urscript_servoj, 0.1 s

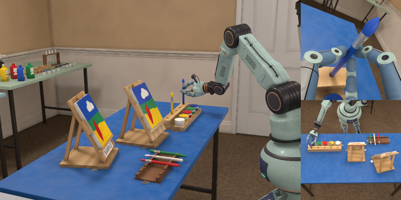R joints 62 40 107 -34 -56 114, 389 -573 134, 80 -56 -23, -57 -82 0, 12, tips 0 -16 147, 11 7 146, -11 7 146. Torso joints 177. Base. Camera 340 1470 608, 12 -96 -25, -99 -12 -1
servoj([1.0776, 0.6976, 1.8614, -0.5891, -0.9853, 1.9943])
rq_move(233)
set_thumb([0.000, -0.016, 0.147])
set_index([0.011, 0.007, 0.146])
set_middle([-0.011, 0.007, 0.146])
set_torso([0.177])
set_base([0.000, 0.000, 0.0000])

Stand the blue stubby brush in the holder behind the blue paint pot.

servoj([1.0768, 0.7015, 1.8678, -0.5846, -0.9936, 1.9869])
rq_move(254)
set_thumb([0.000, -0.010, 0.144])
set_index([0.010, 0.002, 0.144])
set_middle([-0.009, 0.003, 0.144])
